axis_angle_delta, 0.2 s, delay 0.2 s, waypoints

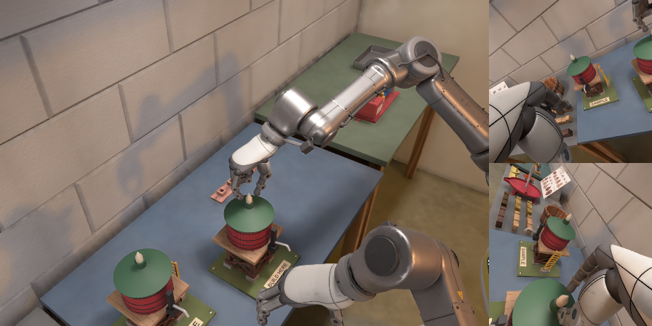R 725 -12 276, 1 2 -100, 84 55 2, 13, tips 15 30 134, 16 72 135, 7 46 73, -11 44 67. L 556 302 330, 0 0 -100, -100 0 0, 104, tips 9 10 133, 25 -112 135, 6 -113 135, -11 -113 131. Base. Camera 558 683 969, 19 -74 -64, -97 -24 -1

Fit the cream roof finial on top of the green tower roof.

right position: -1.2 -3.4 4.0; rotation: -0.05 -0.22 0.98 0.5; gripper: 3.3; thumb: -0.3 -1.4 0.0; index: 0.0 1.5 0.0; middle: 0.0 0.1 0.5; ring: 0.0 0.0 0.3
left position: 0.0 0.0 0.0; rotation: 0.61 -0.79 -0.05 0.1
base: 0.0 0.0 0.0
